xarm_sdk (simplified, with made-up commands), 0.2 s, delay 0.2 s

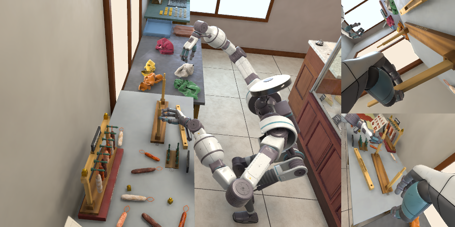R 657 -454 345, 0 0 -100, 70 72 0, 37, tips 22 29 153, 30 87 155, 6 86 154. L 806 106 215, 99 -6 -9, 6 100 2, 15, tips 20 -38 153, 30 -73 154, 5 -74 154. Base. Camera 758 1468 1332, 0 -78 -62, -100 -6 8
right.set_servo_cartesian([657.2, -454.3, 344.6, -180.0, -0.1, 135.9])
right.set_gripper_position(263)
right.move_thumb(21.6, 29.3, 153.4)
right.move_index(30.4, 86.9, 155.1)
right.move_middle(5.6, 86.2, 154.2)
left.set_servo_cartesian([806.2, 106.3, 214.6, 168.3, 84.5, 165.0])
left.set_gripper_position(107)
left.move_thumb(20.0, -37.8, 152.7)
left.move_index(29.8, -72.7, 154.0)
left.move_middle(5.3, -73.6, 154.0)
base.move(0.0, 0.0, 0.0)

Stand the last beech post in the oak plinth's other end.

right.set_servo_cartesian([657.0, -454.2, 344.6, -179.9, -0.1, 135.9])
right.move_thumb(21.8, 29.4, 153.4)
right.move_index(30.3, 86.9, 155.1)
right.move_middle(5.7, 86.2, 154.2)
left.set_servo_cartesian([806.2, 106.3, 205.8, 168.3, 84.5, 165.0])
left.set_gripper_position(4)
left.move_thumb(22.4, -56.9, 147.7)
left.move_index(29.1, -61.3, 150.3)
left.move_middle(5.8, -67.1, 151.3)
base.move(0.1, 0.2, 0.0)
